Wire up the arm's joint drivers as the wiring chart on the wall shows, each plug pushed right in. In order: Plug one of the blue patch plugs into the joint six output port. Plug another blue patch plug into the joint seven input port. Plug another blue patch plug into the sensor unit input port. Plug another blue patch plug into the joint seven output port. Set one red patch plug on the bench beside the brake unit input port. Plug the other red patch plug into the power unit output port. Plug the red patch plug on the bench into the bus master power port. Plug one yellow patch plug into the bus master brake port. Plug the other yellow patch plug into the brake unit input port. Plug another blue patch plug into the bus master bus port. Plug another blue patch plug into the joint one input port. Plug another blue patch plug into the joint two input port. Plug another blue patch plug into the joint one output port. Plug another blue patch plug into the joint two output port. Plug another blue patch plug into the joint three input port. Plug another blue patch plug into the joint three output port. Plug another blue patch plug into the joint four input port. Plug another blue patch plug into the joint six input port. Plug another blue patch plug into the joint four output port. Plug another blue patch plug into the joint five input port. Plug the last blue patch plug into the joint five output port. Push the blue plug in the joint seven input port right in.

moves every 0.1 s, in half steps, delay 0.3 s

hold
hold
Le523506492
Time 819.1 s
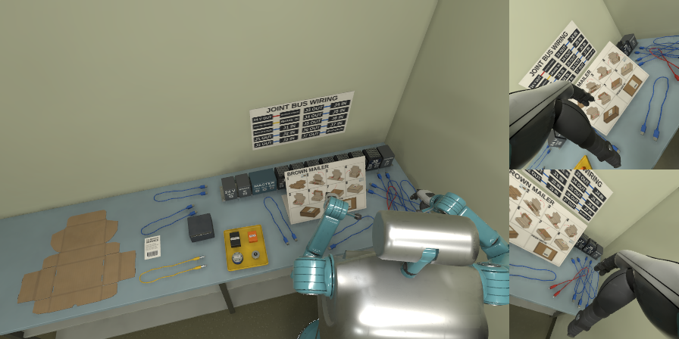C551 R653781418500600500507500600096t515488623i521606624m504606625e704768357 L567787422500600500493500400096t515512623i521394624m504394625e535794363

Le535508488
hold
Le512502496
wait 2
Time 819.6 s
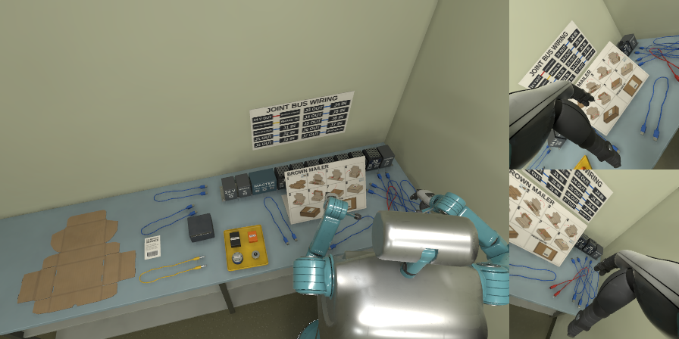C551 R653781418500600500507500600096t515488623i521606624m504606625e704769357 L567787422500600500493500400096t515512623i521394624m504394625e539795361

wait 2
Li499500500m500504500
Li498500500m500524497
Li496500500m501551480
Li495500500m502556456
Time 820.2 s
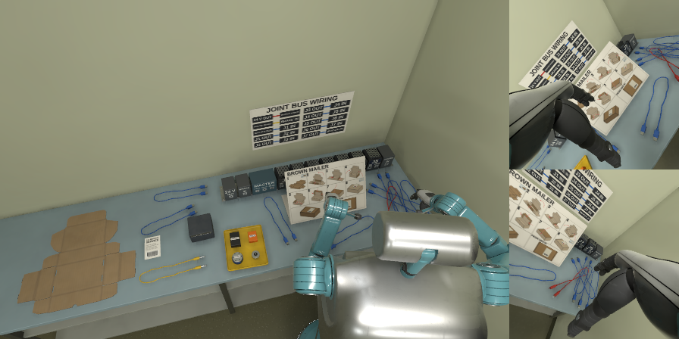C551 R653781418500600500507500600096t515488623i521606624m504606625e704769357 L567787422500600500493500400096t515512623i521394624m504394625e541795361

Lm502536456
Lm501514471
hold
Lm500501494
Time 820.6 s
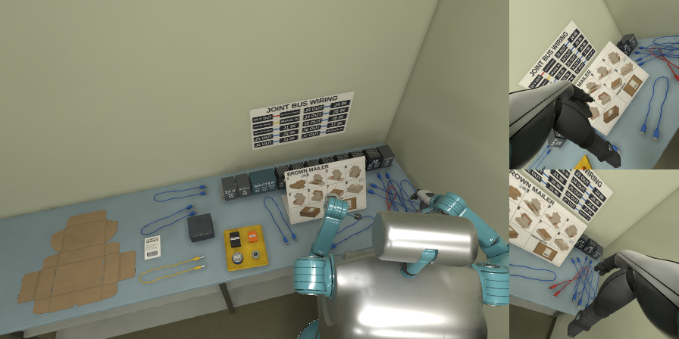C551 R653781418500600500507500600096t515488623i521606624m504606625e704769357 L567787422500600500493500400078t515512623i518394624m505442607e541795361

hold
Ri499500500m500496500 Lm500500497
Ri497500500m500476497
Ri496500500m501449480
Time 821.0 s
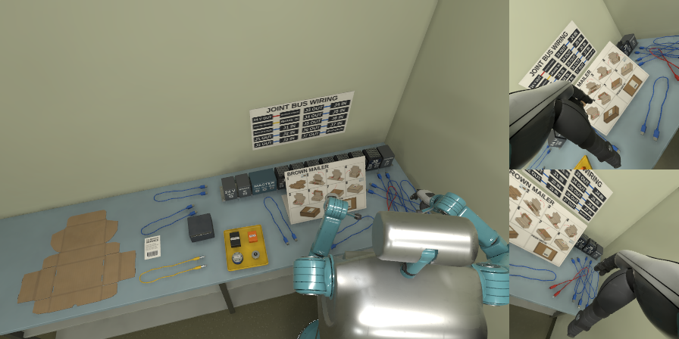C551 R653781418500600500507500600096t515488623i521606624m504606625e704769357 L567787422500600500493500400071t515512623i516396624m506456577e541795361

Ri495500500m502444456
Rm502464456
Rm501486471
hold
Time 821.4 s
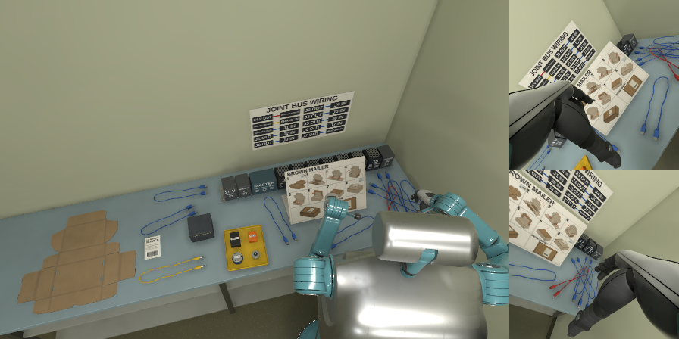C551 R653781418500600500507500600090t515488623i519606624m504581622e704769357 L567787422500600500493500400071t515512623i516396624m506456574e541795361

Rm500498494
hold
Rm500500497
hold
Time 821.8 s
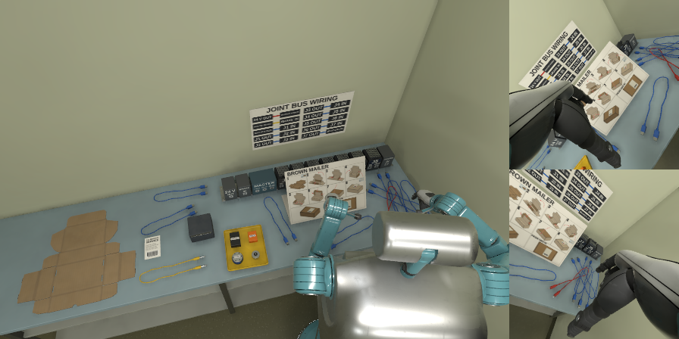C551 R653781418500600500507500600072t515488623i515605624m506544578e704769357 L567787422500600500493500400071t515512623i516396624m506456574e541795361

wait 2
L502498501502502501500
L507492510506506502500e489498512
L519484521513512502500e475492524
L531476532519520504500e461486538
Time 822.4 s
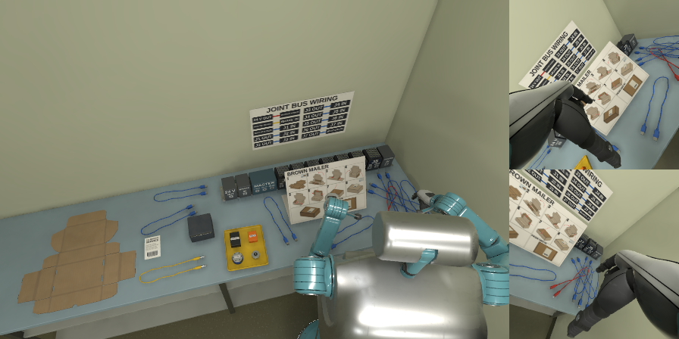C551 R653781418500600500507500600072t515488623i515605624m506544574e704769357 L567787422500600500493500400071t515512623i516396624m506456574e541795361

L541472536525528506500e445478550
L547474538525532506500e431468559
L547482533524536507500e421456564
L541496529519538508500e409442566
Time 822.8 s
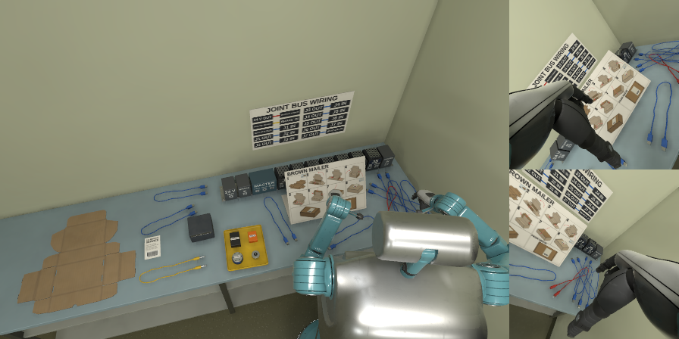C551 R653781418500600500507500600072t515488623i515605624m506544574e704769357 L571784426498600509484509402071t515512623i515396624m506456574e536794366

L524514525509536509500e403430561
L501530523499528509500e399418553
L475540522491520506500e398410540
L449546523485510504500e398406526
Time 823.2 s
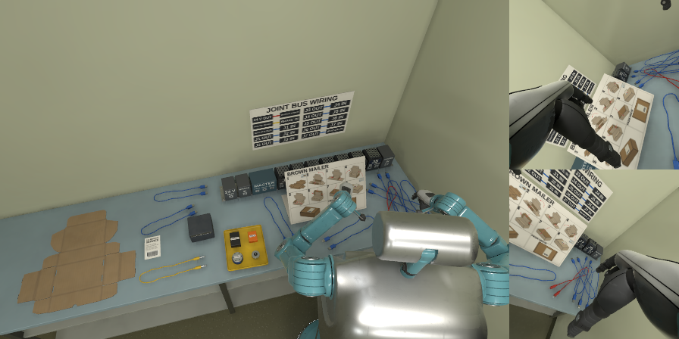C551 R653781418500600500507500600072t515488623i515605624m506544574e704769357 L581780434496596527459523412071t515512623i515396624m506456574e520784379

L428546522480498501500e404404511
L412540521475488497500e412410496
L407530520476482493500e424422486
L412520516480480491500e436434479
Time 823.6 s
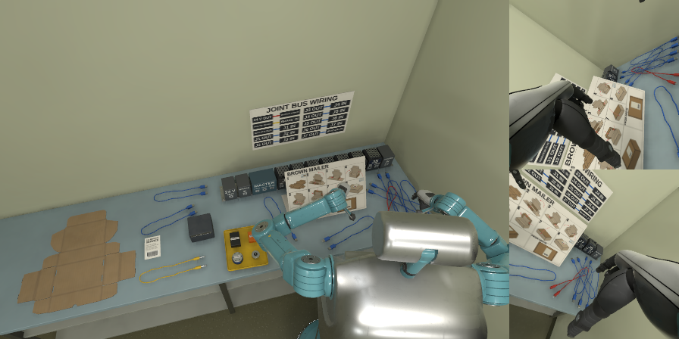C551 R653781418500600500507500600072t515488623i515605624m506544574e704769358 L577788439494597523445516418071t515512623i515396624m506456574e499766388

L425512513484480491500e451446480
L441506510489482492500e464460482
L462502505492488494500e478476487
L483500503e490490493
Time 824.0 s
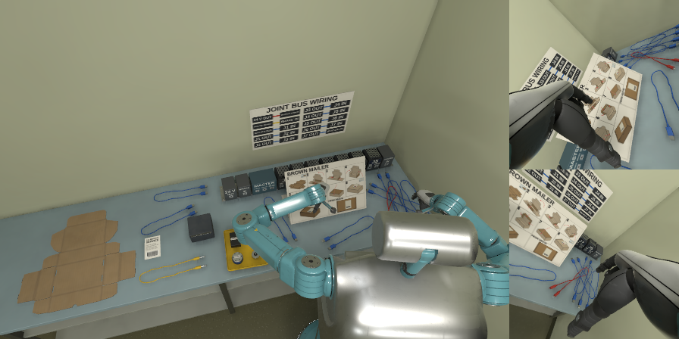C551 R653781418500600500507500600072t515488623i515605624m506544574e704769357 L558795442496600506455504411071t515512623i515396624m506456574e482749386

Le498498499
L500500500
hold
L500500500
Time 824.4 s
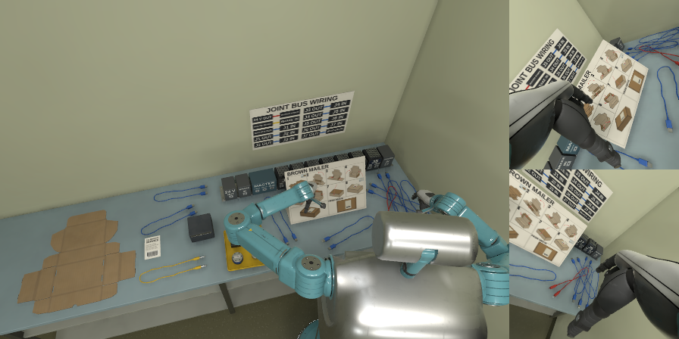C551 R653781418500600500507500600072t515488623i515605624m506544574e704769357 L549796443500600500464500407071t515512623i515396624m506456574e477743383

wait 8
R504504501
R507510500
R510512500
R510512500
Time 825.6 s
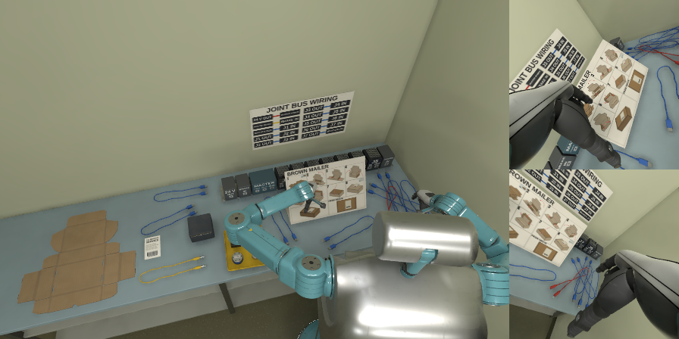C551 R653781418500600500507500600072t515488623i515605624m506544574e704769357 L549796444500600500463500407071t515512623i515396624m506456574e477743383

R512512501
R509512501
hold
hold
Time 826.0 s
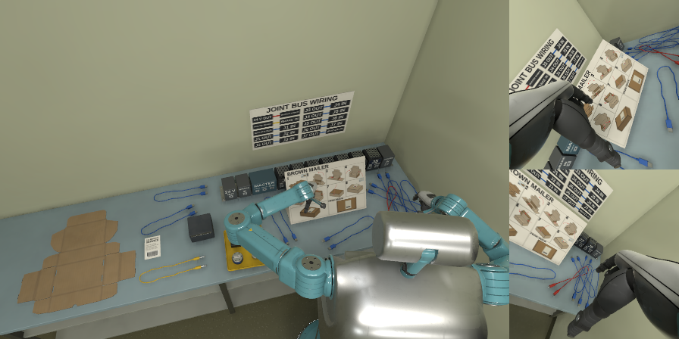C551 R655784418500600500507500600072t515488623i515605624m506544574e705769355 L549796443500600500463500407071t515512623i515396624m506456574e477743383

hold
hold
R502500501
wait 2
B506502497
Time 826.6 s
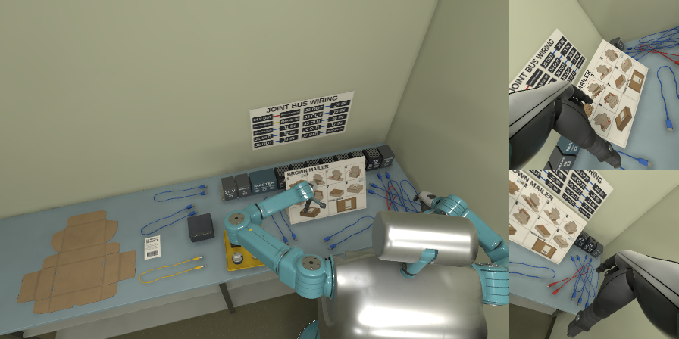C551 R656785418500600500507500600072t515488623i515605624m506544574e706769353 L549796444500600500463500407071t515512623i515396624m506456574e477743383

B519505490
B533509482
B544512477
B548513475
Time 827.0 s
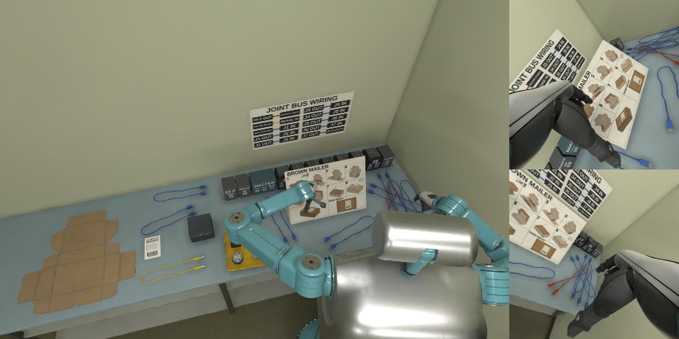C551 R656785419500600500508500600072t515488623i515605624m506544574e706769354 L550795445500600500463500407071t515512623i515396624m506456574e477743384

B543512477
B532509483
B516505491
hold
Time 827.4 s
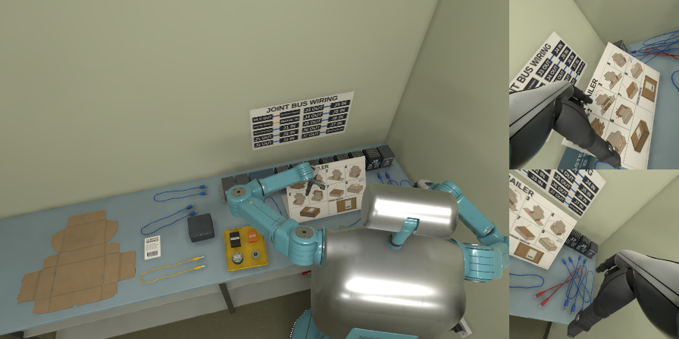C551 R659785435500600500515500599072t515488623i515605624m506544574e704769364 L555796469500600500456500410071t515512623i515396624m506456574e478743410

hold
R499498494
hold
hold
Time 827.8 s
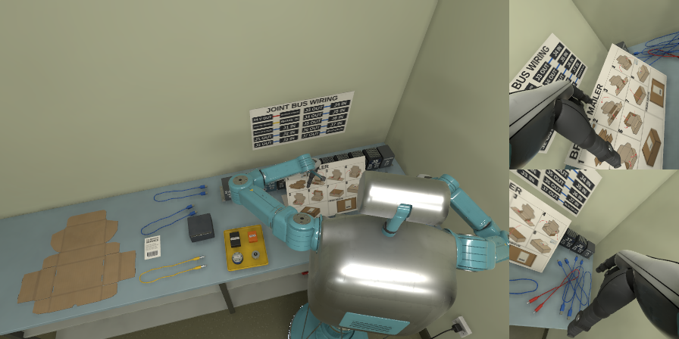C551 R661785439500600500517500598072t515488623i515605624m506544574e704769370 L557796475500600500454500411071t515512623i515396624m506456574e479743423

hold
hold
hold
hold
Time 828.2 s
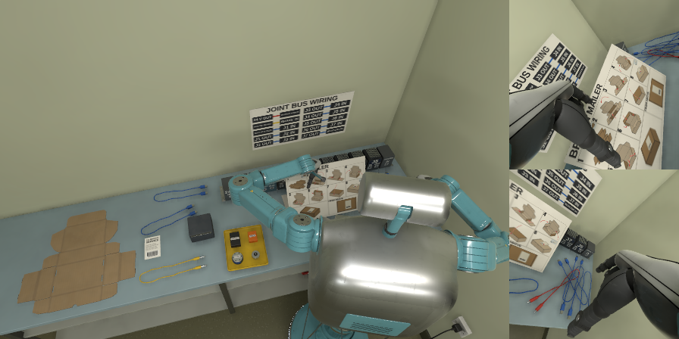C551 R660785439500600500517500598072t515488623i515605624m506544574e704769369 L557796475500600500454500411071t515512623i515396624m506456574e479743422

hold
hold
hold
hold
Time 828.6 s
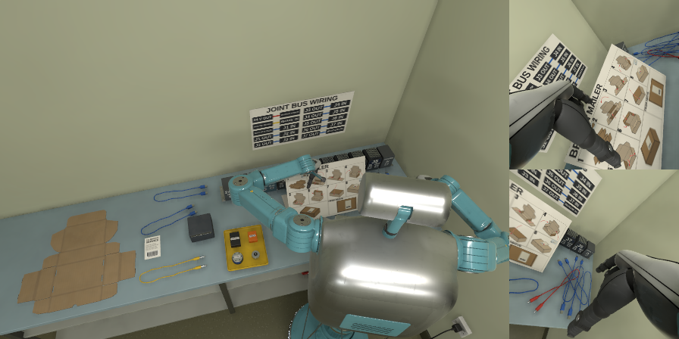C551 R660785439500600500517500598072t515488623i515605624m506544574e704769369 L557796475500600500454500411071t515512623i515396624m506456574e479743422

hold
hold
hold
hold
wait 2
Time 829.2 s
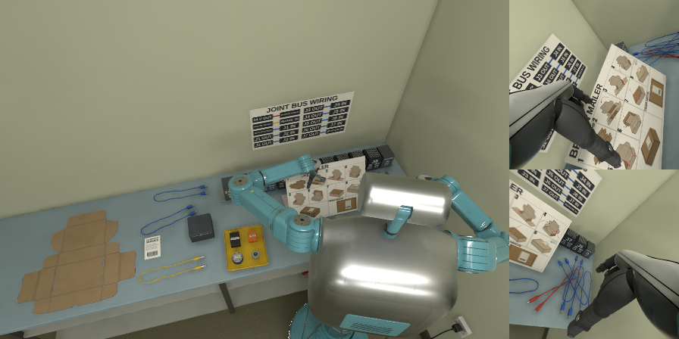C551 R660785439500600500517500598072t515488623i515605624m506544574e704769369 L557796475500600500454500411071t515512623i515396624m506456574e479743422

R507508497500498500500t500504501i500490501 L502500511496494502500t500496501i500506501
R514516490t500510502i500485502 L506498526493488503500t500490501i500511501
R528530485499496502500t500511501i500484501 L512496545487480505500t500489501i500512500
R537540479500492503500t500513500i500487500 L514494564483470507500t500487500
R548552473500490503500t500510500i500488500 L517492583477460508500t500488500i500507499
R555560470500490503500t500511500i500488500 L522492594474456506500t500487500i500511500
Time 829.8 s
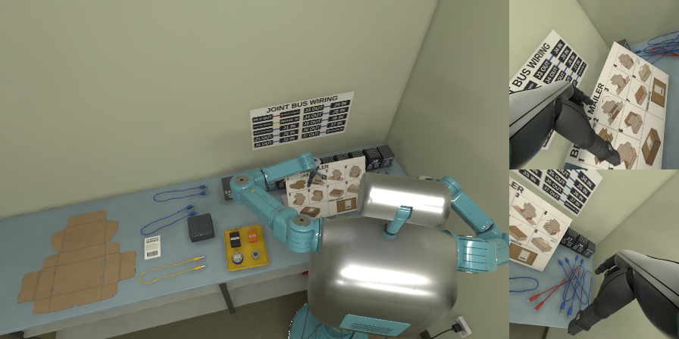C551 R662787438500600500516500599063t515492624i515596625m506544574e705769366 L557796478499600497458497409064t515508624i515403626m506456574e482743424

R556562469500490503500t500512500i500488500 L520498590473454503500t500487500i500513500
R554560469500490503500t500511500i500488500 L517506580476454503500t500488500i500512500
R546550474502492501500t500510500i500495500 L511512561483460503500t500490500i500512500
R537540479502492501500t500509500i500495500 L507518542490468500500t500491500i500504500
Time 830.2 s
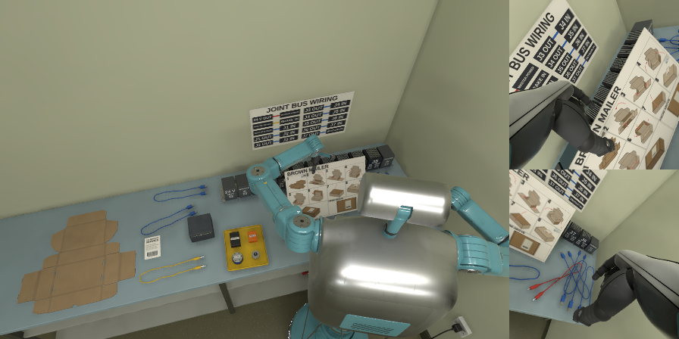C551 R671797433498600500510501600041t515506625i515581625m506544574e712763350 L561794494497598480484479403043t515493624i516414625m506456574e500742435

R525526486t500509500 L501520523496478499500t500493500i500505500
R513516492500498503500t500501499i500494499 L499518509500486500500t500501500
R505508496t500501500i500499500 L498512503t500496499i500510499m500500498
R503502500500500500500t500501500i500499500 L499504502502498501500t500498500i499502500m500500501
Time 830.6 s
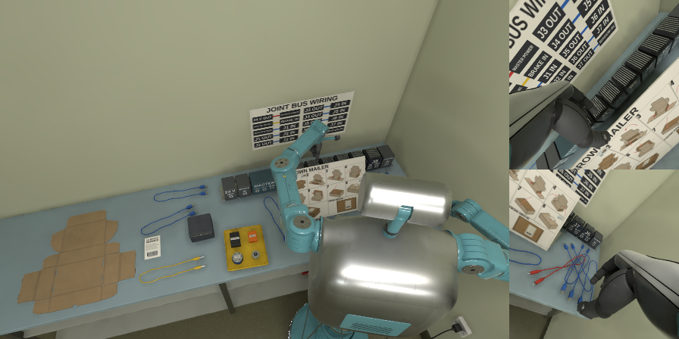C551 R681808427497600500503500600024t515518625i515571625m506544574e716753338 L564797506505594465512465407023t515480624i516428625m506456574e521740441

Rt500509499i500494499m500500499 Lt500493499i500505499m500500499
R500500500t500502500i500501500m501500500 Lt500500501i500497500m500500501
Rt500504499i500498499 L500500500t500500501
Rt500499501i500504501m500500501
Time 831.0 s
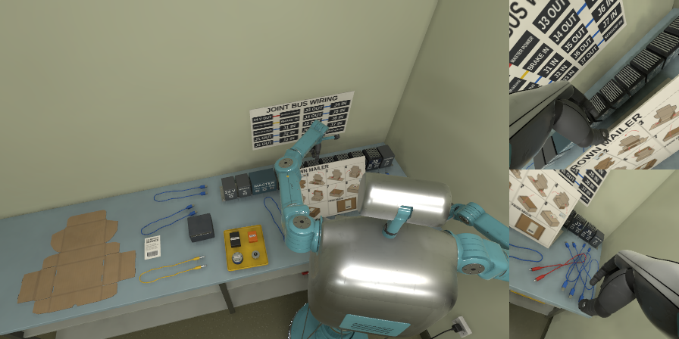C551 R683810426496600500502500600019t515521624i516568625m506544574e717750337 L563799508507594465518465408016t515476624i516434625m506456573e524741441

L500504497
L502512494t500500499
Ri499501500 L504524488
L504534481
